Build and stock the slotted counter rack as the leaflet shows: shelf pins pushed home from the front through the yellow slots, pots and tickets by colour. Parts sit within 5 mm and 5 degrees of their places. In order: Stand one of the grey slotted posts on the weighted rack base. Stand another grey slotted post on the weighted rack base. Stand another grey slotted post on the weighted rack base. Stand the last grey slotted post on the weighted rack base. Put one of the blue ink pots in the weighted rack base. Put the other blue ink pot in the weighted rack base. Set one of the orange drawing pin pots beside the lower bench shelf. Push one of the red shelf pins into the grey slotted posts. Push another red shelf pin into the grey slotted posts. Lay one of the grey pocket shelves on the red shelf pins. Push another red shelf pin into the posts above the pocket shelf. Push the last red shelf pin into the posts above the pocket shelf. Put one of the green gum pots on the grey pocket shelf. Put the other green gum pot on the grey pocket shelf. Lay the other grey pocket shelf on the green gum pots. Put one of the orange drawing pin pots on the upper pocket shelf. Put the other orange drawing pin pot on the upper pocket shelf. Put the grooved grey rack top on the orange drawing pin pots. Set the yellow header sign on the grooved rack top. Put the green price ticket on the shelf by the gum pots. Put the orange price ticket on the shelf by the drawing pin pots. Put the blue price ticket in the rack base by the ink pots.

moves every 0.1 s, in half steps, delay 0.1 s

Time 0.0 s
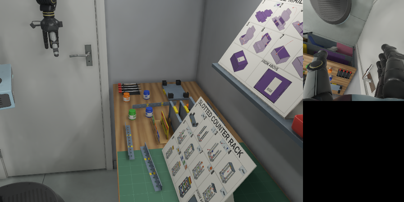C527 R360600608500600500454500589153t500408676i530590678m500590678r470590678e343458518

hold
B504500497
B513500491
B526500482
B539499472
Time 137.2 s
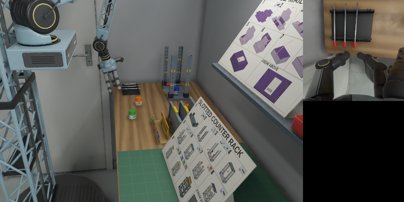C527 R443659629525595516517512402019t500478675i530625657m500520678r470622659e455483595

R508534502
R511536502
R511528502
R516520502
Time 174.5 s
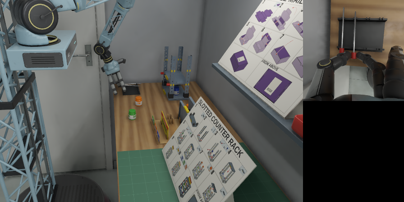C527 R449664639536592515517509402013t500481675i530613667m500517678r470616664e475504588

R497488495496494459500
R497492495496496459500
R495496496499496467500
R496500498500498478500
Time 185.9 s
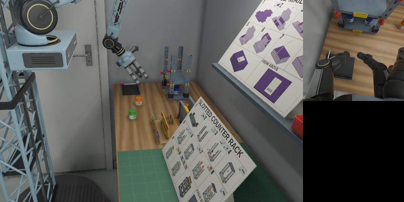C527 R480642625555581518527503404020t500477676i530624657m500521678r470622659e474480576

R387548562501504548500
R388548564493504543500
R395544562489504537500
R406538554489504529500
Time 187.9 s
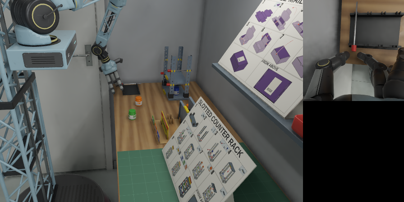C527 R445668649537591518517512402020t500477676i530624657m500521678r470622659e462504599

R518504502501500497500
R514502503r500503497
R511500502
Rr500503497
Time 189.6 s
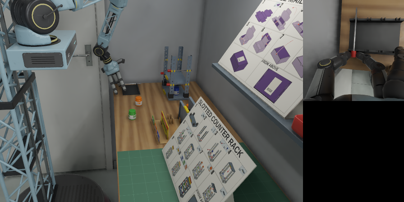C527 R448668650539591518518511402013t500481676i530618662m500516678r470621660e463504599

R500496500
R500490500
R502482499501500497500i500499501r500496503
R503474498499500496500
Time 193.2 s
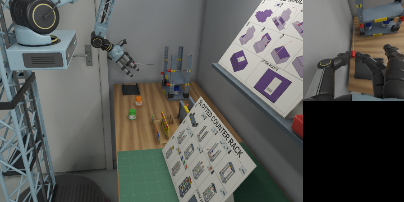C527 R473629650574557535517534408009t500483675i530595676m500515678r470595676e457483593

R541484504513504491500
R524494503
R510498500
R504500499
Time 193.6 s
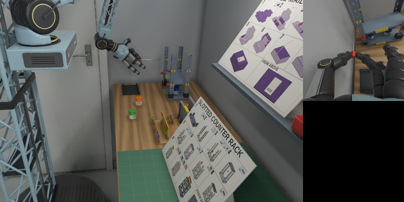C527 R480626651577551538517541410009t500483675i530594677m500515678r470595676e459483592

hold
hold
R504498495
R508498490500502500500
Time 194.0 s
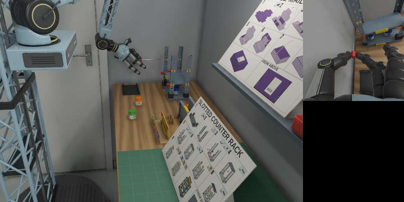C527 R481626651578551538517541410009t500483675i530594677m500515678r470595676e459484592

R512498482498504501500
R515498480499504503500
R516498484
R516498492
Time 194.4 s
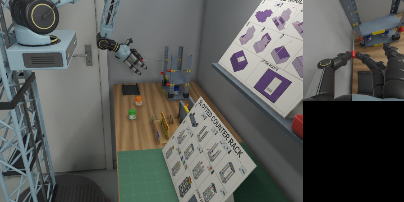C527 R483625647578552536514541410009t500483675i530594677m500515678r470595676e461482590

R517498500
R518498502
R517498500
R512498499
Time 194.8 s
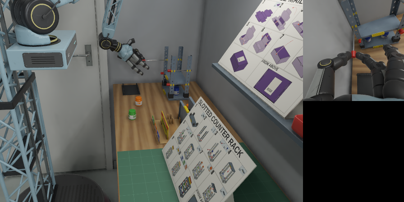C527 R487625647578552536514541410009t500483675i530594677m500515678r470595676e462482589

hold
hold
R500500500
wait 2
R508500502
R518500502
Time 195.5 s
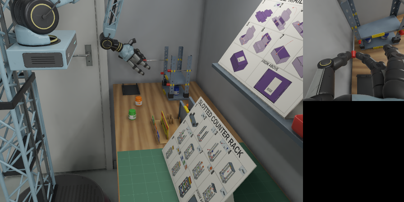C527 R488625648578552536514541410009t500483675i530594677m500515678r470595676e462482588

R539500505
R554498509
R564498510500502500500
R564498510
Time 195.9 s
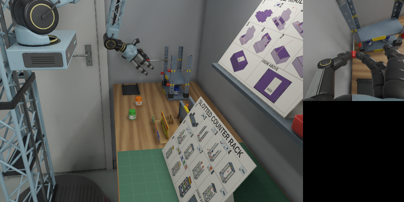C527 R495625649578552536514541410009t500483675i530594677m500515678r470595676e465482586

R564498510
R562498509e518498483
R548500506e510500490
R528498505
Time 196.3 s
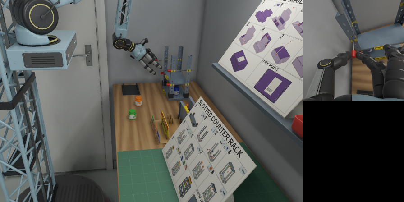C527 R509625651578552535513541410009t500483675i530594677m500515678r470595676e469483583

R513500501
hold
hold
hold
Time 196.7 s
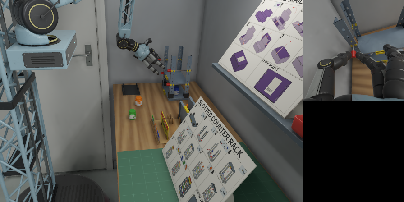C527 R512625652578552535514541410009t500483675i530594677m500515678r470595676e470483582

R500498500
R503498501
R508500502499500503500
R513500501
R517500500
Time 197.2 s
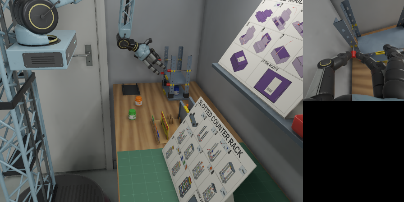C527 R513625652577553535513541410009t500483675i530594677m500515678r470595676e470483581

R517500500
R514500503
R509500503
hold
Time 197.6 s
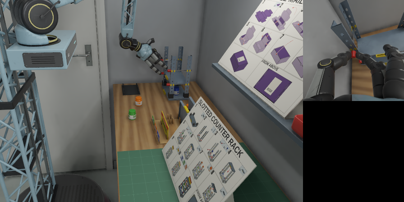C527 R516625652577553535513541410009t500483675i530594677m500515678r470595676e471483581

R502498499
hold
hold
R500500500t500516493m500474488
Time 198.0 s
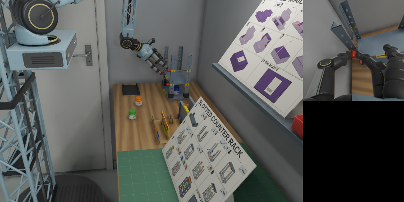C527 R517625652577553535513541410009t500483675i530594677m500515678r470595676e471483581

Rt500506498m500491497
Rt500499500m500500501
Rm500500499
Rt500499500m500500499
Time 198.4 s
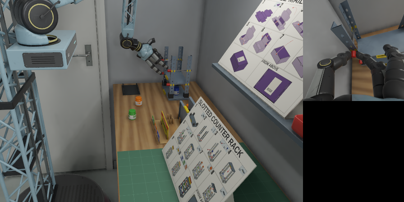C527 R517625653577553535513541410012t500481676i530594677m500517679r470595676e471483581

Rm500500499
Rt500497500m500502500
Rm500502499
Rt500497499
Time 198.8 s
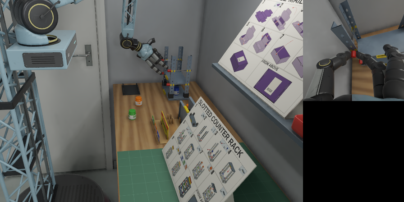C527 R517625653577553535513541410017t500479676i530594677m500519678r470595676e471483581

Rt500499500i500513494m500502500r500512494
Ri500519489r500517491
R494500499i500517490r500517490
R486500497i500514490r500515490
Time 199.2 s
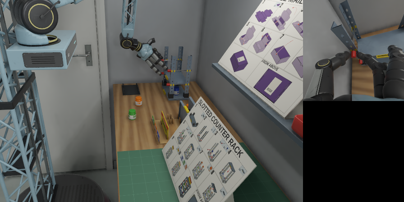C527 R517625653577553535513541410019t500478675i530608669m500520678r470608670e471483581

R477498499i500512490r500513490
R472498502i500509492r500510492
R473496511i500506495
R482494520
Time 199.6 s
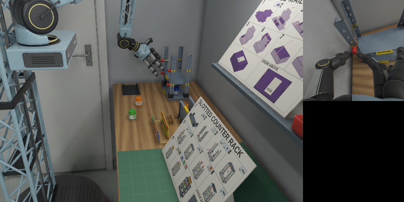C527 R511625653577553535513541410019t500478676i530623658m500520678r470623659e470483582

R495494521t500499500
R504496517r500501499
R508496509
R508498504
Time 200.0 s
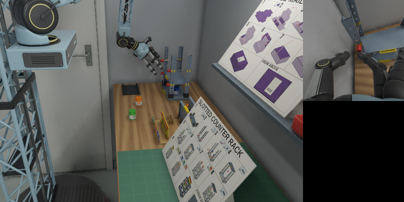C527 R511624657577553535513540409020t500477676i530624657m500520678r470624657e469483583

R506498501
hold
hold
hold
R492500498
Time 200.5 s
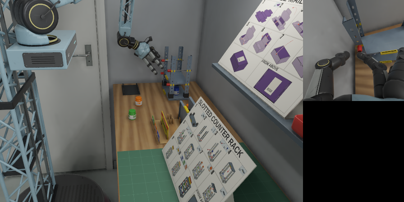C527 R512624657577553535513541410020t500477676i530624657m500520678r470625657e469483583

R482502495
R468504481498500504500
R461506461495500511500t500498500m500502500
R458512432491500518500t500495500m500506500
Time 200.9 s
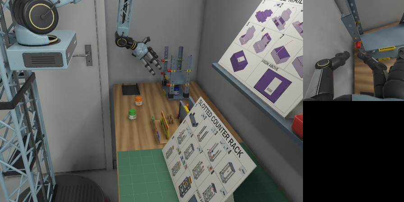C527 R507625654576555534512540409020t500477676i530624657m500520678r470625657e468482583

R462520405487500528500t500492500m500509500e510454454
R466528383483502536500t500489500m500511500e518450437
R470530370482506541500t500488500m500511500e524448425
R470534363483508546500t500491500m500509500e527452419
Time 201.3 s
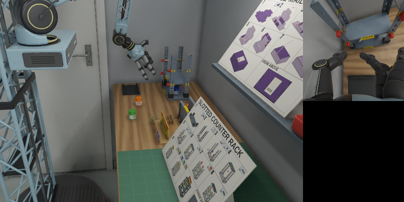C527 R500629635564571528505533406040t500468676i530624657m500531678r470625657e470474575

R471534365485512546500
R472534369490514546500
R474532373491518544500
R475532370495522547500t500499500
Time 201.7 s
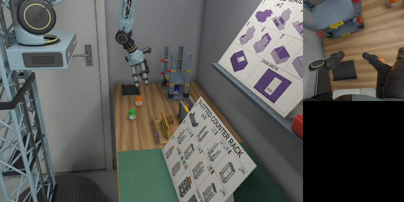C527 R493637604539591516485523404054t500461676i530624657m500538678r470625657e478466555

R472534367498526550500
R472534362502532552500
R472536362506536552500
R473534368509540549500
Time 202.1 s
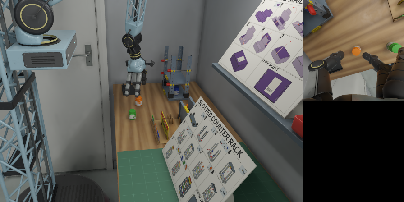C527 R486644578509599512459515410054t500461676i530624657m500538678r470625657e486465536

R476534371513542547500
R476532379513542544500
R475532384516542542500e539536404
R480526407514536534500e530534417
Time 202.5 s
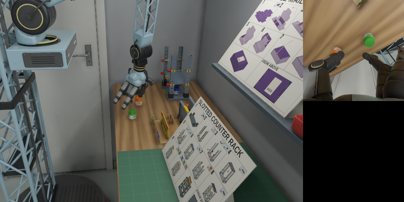C527 R481651554484596522432506427054t500460676i530624657m500538678r470625657e494470515

R487518434510526525500e521528442
R492510467505514514500e510514479
Re505506497
R501502497
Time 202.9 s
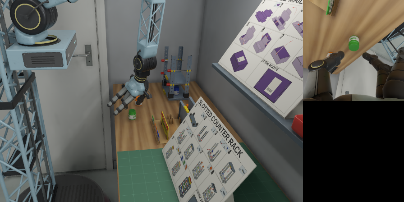C527 R479653545476593529423500437054t500460676i530624657m500538678r470625657e497474506

hold
hold
hold
R500508500
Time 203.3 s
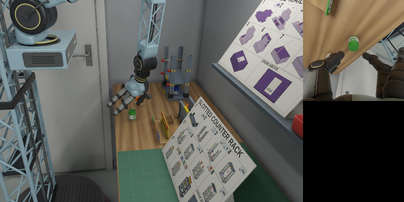C527 R479653545476593529423500437054t500460676i530624657m500538678r470625657e497474507

R500516500t500502500m500498500
R500530500t500501500
R500538500t500506499i500497502m500491498r500498502
R500542500t500502500i500501500m500497500r500499500
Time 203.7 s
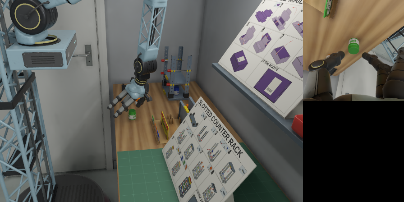C527 R479658545476593529423500437052t500461676i530624657m500536678r470625657e499478506

R503540501t500504499i500500501m500494499r500499501
R500532500t500500501i500502498m500502501r500501498
R498520501r500504496
R500508500i500501499
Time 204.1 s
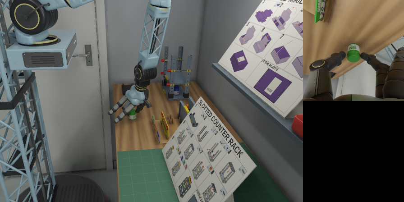C527 R479665545476593529423500437046t500464676i530621660m500533678r470621660e504488501

Ri500505496
R500500500
Rt500503500i500502498m500498500r500503497
Rt500506500m500495500
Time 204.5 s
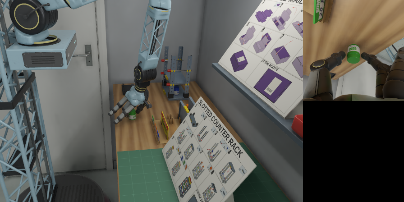C527 R479666545476593529423500437046t500464676i530625657m500533678r470621660e504488501

Rm500495500
Rt500506500m500495500
R500500500t500506500m500499500
Rt500505498i500499501m500493498r500503497
Rt500509497i500494505m500484495r500499500
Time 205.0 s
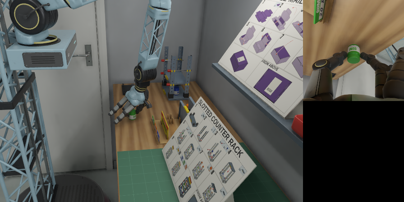C527 R479666545476593529423500437037t500470677i530624657m500530679r470620661e504488501

Rt500513495i500493506m500477492r500496503
Ri500492506r500494504
Rt500513496i500492506m500478493r500496503
Ri500492506r500498502
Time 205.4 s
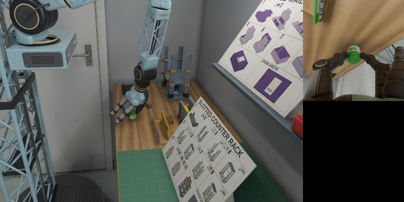C527 R479666545476593529423500437034t500471676i530618663m500529678r470612667e504488501

Ri500492505
Ri500492505r500499500
R500498500i500492505
R500490500i500492505r500497502
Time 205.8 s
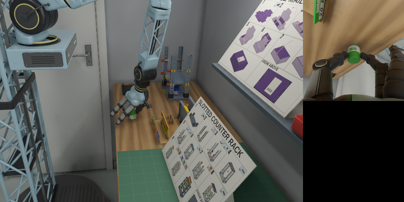C527 R479666545476593529423500437034t500471676i530607670m500528678r470608670e504488501

R502478503i500493504r500494503
R507462517500498500500
R514450532500496500500
R520448547500492500500i500498501r500495502
